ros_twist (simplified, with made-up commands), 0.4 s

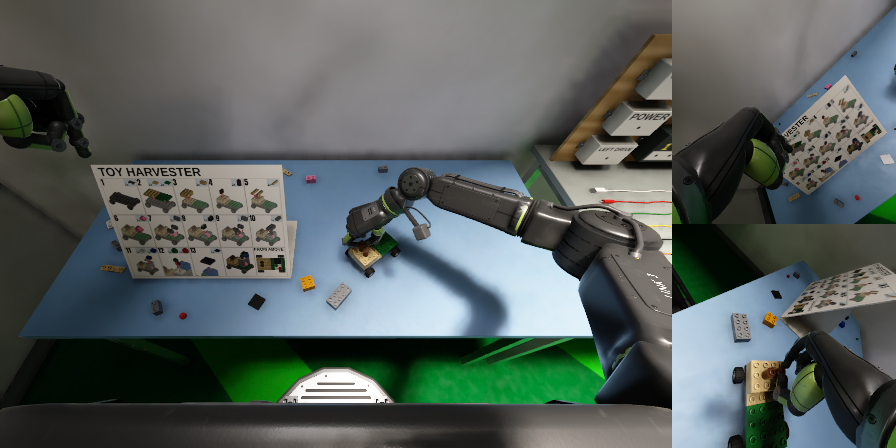R 456 -63 825, 1 1 -100, -15 99 1, 4, tips 18 33 106, 19 59 108, 7 45 62, -10 43 56, -22 42 51. L 400 362 1172, 0 -1 -100, -98 18 0, 0, tips 21 -44 80, 18 -47 124, 6 -43 74, -10 -40 66, -22 -38 60. Base. Head 0 54. Camera 96 2 1416, 59 0 -81, 0 -100 0

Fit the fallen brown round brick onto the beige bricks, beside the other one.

right_twist: {linear: {x: -0.002, y: 0.000, z: -0.005}, angular: {x: 0.00, y: 0.00, z: 0.00}}
right_gripper: {position: 0.000}
right_thumb: {thumb_x: 0.000, thumb_y: 0.000, thumb_z: 0.000}
right_index: {index_x: 0.000, index_y: 0.000, index_z: 0.000}
right_middle: {middle_x: 0.000, middle_y: 0.000, middle_z: 0.000}
right_ring: {ring_x: 0.000, ring_y: 0.000, ring_z: 0.000}
right_little: {little_x: 0.000, little_y: 0.000, little_z: 0.000}
left_twist: {linear: {x: 0.000, y: 0.000, z: 0.000}, angular: {x: 0.00, y: 0.00, z: 0.00}}
left_gripper: {position: 0.000}
left_thumb: {thumb_x: 0.000, thumb_y: 0.000, thumb_z: 0.000}
left_index: {index_x: 0.000, index_y: 0.000, index_z: 0.000}
left_middle: {middle_x: 0.000, middle_y: 0.000, middle_z: 0.000}
left_ring: {ring_x: 0.000, ring_y: 0.000, ring_z: 0.000}
left_little: {little_x: 0.000, little_y: 0.000, little_z: 0.000}
cmd_vel: {linear: {x: 0.000, y: 0.000}, angular: {z: 0.000}}
head: {pan: 0.00, tilt: 0.00}
